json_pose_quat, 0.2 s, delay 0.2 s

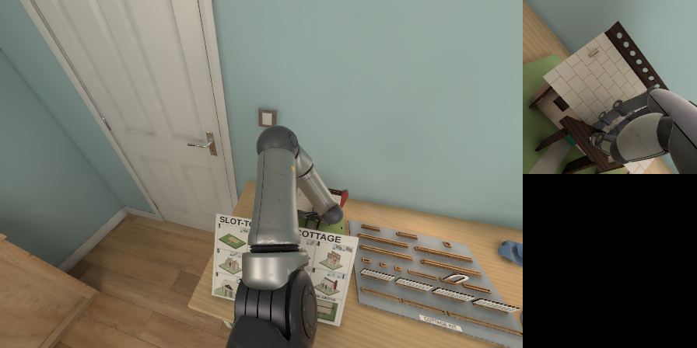R -26 -582 118, 2 -15 -99, 1 -99 15, 0, tips 15 33 104, 21 45 105, 2 43 105, -8 36 47. Base. Head -75 40. Camera 72 -84 712, 20 -74 -64, -96 -27 0
{"arm": {"position": [-0.026, -0.582, 0.118], "rotation": [0.074, 0.997, 0.006, 0.012], "gripper": 0.000, "thumb": [0.015, 0.033, 0.104], "index": [0.021, 0.045, 0.105], "middle": [0.002, 0.043, 0.105], "ring": [-0.008, 0.036, 0.047]}, "base": [0.000, 0.000, 0.000], "head": [-1.301, 0.698]}

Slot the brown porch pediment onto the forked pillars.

{"arm": {"position": [-0.026, -0.582, 0.110], "rotation": [0.073, 0.997, 0.006, 0.012], "thumb": [0.016, 0.054, 0.094], "index": [0.017, 0.033, 0.099], "middle": [0.004, 0.032, 0.099]}, "head": [-1.299, 0.699]}
